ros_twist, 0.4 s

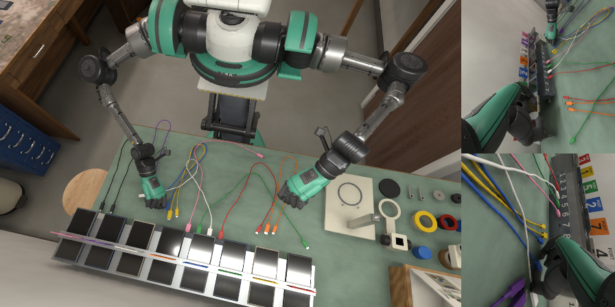R 535 -211 -1, 49 -30 -82, 55 83 2, 12, tips 15 27 106, 17 66 106, 6 43 74, -10 41 66, -22 39 60. L 476 282 231, 34 16 -93, -42 91 0, 14, tips 17 -27 106, 17 -67 108, 7 -44 74, -10 -40 66, -21 -39 60. Base. Camera 673 130 909, -41 -9 -91, -20 98 0

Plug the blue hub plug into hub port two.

right_twist: {linear: {x: -0.002, y: 0.002, z: 0.017}, angular: {x: 0.00, y: 0.00, z: 0.00}}
right_gripper: {position: 0.007}
right_thumb: {thumb_x: -0.002, thumb_y: 0.014, thumb_z: -0.002}
right_index: {index_x: 0.002, index_y: -0.017, index_z: -0.003}
right_middle: {middle_x: 0.000, middle_y: 0.000, middle_z: 0.000}
right_ring: {ring_x: 0.000, ring_y: 0.000, ring_z: 0.000}
right_little: {little_x: 0.000, little_y: 0.000, little_z: 0.000}
left_twist: {linear: {x: 0.000, y: 0.000, z: 0.000}, angular: {x: 0.00, y: 0.00, z: 0.00}}
left_gripper: {position: 0.014}
left_thumb: {thumb_x: 0.000, thumb_y: 0.000, thumb_z: 0.000}
left_index: {index_x: 0.000, index_y: 0.000, index_z: 0.000}
left_middle: {middle_x: 0.000, middle_y: 0.000, middle_z: 0.000}
left_ring: {ring_x: 0.000, ring_y: 0.000, ring_z: 0.000}
left_little: {little_x: 0.000, little_y: 0.000, little_z: 0.000}
cmd_vel: {linear: {x: 0.000, y: 0.000}, angular: {z: 0.000}}
